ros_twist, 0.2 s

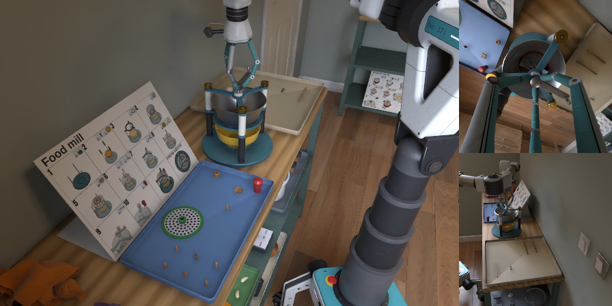R 420 -341 238, -4 -5 -100, -52 -85 6, 20, tips 0 -15 199, 14 9 199, -15 9 199. Base. Camera 574 624 717, -11 -79 -61, -99 13 1

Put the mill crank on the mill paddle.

twist: {linear: {x: 0.002, y: -0.001, z: -0.006}, angular: {x: 0.00, y: 0.00, z: 0.00}}
gripper: {position: 0.013}
thumb: {thumb_x: 0.000, thumb_y: -0.040, thumb_z: 0.012}
index: {index_x: 0.067, index_y: 0.031, index_z: 0.023}
middle: {middle_x: -0.068, middle_y: 0.035, middle_z: 0.023}
cmd_vel: {linear: {x: 0.000, y: 0.000}, angular: {z: 0.00}}
